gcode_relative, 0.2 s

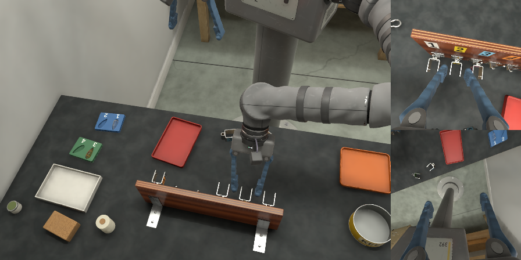R 327 -94 1162, 0 0 -100, 21 -98 0, 124. L 555 210 929, 46 18 -87, 37 -93 0, 46. Camera 857 361 1762, -38 -38 -85, -58 81 -10

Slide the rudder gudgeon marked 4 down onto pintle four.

T2 G91 G1 X5.3 Y-33.5 Z13.0
